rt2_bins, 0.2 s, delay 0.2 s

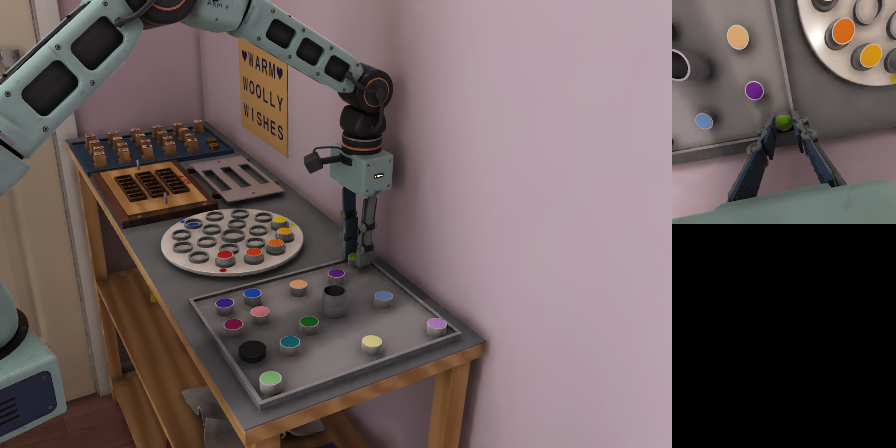R 629 -55 36, -1 0 -100, 19 98 0, 27. Camera -102 -724 568, 64 63 -44, 71 -70 3

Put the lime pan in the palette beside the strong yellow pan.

0 128 134 142 128 128 130 225
